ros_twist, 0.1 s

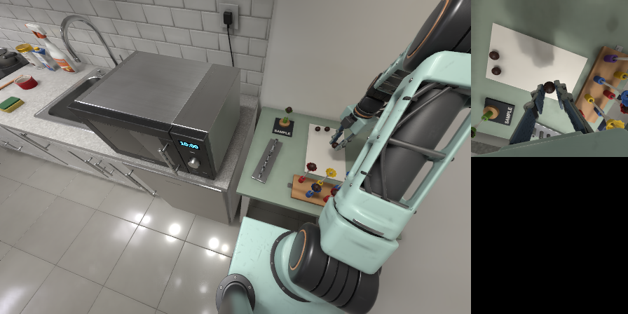R 537 -145 135, 1 -1 -100, -83 -56 0, 26. Camera -14 155 723, 51 15 -85, 29 -96 0

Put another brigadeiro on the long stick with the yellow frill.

twist: {linear: {x: -0.201, y: 0.026, z: 0.087}, angular: {x: 0.00, y: 0.00, z: 0.00}}
gripper: {position: 0.024}
